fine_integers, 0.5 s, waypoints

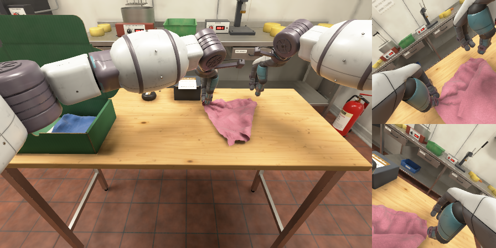R 960 -297 70, 0 0 -100, 100 0 0, 30, tips 21 33 153, 30 83 155, 6 83 154. L 907 -89 52, 0 0 -100, -100 6 0, 0, tips 19 -47 153, 30 -61 155, 6 -61 153. Base. Head 0 37. Camera 261 0 415, 80 0 -60, 0 -100 0
96000,-29655,6951,-22237,-22184,-95,2954,2106,3300,15287,2985,8278,15486,580,8310,15433,90730,-8874,5154,-21515,22824,-18,0,1927,-4709,15340,2984,-6138,15451,598,-6055,15328,0,0,0,-7,6497

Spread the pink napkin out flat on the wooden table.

96732,-28166,4927,-22233,-22188,-95,2983,2122,3284,15288,2986,8278,15488,581,8356,15444,90750,-8860,5131,-21516,22823,-18,0,2506,-8128,13819,2829,-3904,14388,677,-5188,14876,1,2,0,-10,6495
